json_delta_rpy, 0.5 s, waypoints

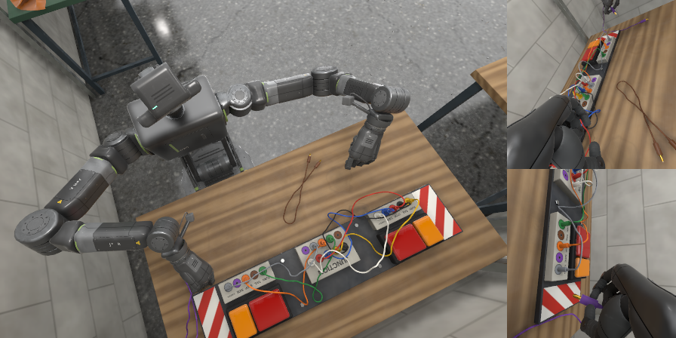R 573 -141 1000, 42 -44 -79, 71 70 -1, 2, tips 19 34 106, 19 57 107, 7 45 62, -10 43 56, -22 42 51. L 419 472 1042, 0 0 -100, -70 71 0, 15, tips 17 -25 106, 17 -68 108, 6 -43 75, -10 -40 66, -21 -39 60. Base. Camera 552 89 1781, -30 10 -95, 41 91 -4

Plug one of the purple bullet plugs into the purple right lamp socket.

{"right": {"position": {"x": 36.4, "y": 54.3, "z": -22.0}, "rotation": {"roll": -16.1, "pitch": -15.3, "yaw": -11.3}, "grip": 0.00, "thumb": {"thumb_x": 1.0, "thumb_y": 12.0, "thumb_z": -7.0}, "index": {"index_x": 3.0, "index_y": -13.0, "index_z": -7.0}, "middle": {"middle_x": 0.0, "middle_y": 0.0, "middle_z": -0.1}, "ring": {"ring_x": -0.1, "ring_y": 0.2, "ring_z": -0.2}, "little": {"little_x": 0.6, "little_y": -0.7, "little_z": 0.1}}, "left": {"position": {"x": 0.0, "y": 0.5, "z": -0.2}, "thumb": {"thumb_x": 0.0, "thumb_y": -0.8, "thumb_z": -0.5}, "index": {"index_x": -0.1, "index_y": -0.1, "index_z": 0.1}, "middle": {"middle_x": 0.0, "middle_y": -0.4, "middle_z": 0.1}, "ring": {"ring_x": 0.0, "ring_y": -0.1, "ring_z": 0.3}, "little": {"little_x": 0.5, "little_y": 0.7, "little_z": -0.4}}, "base": {"forward": 0.0, "left": 0.1, "turn_left": 0.0}}
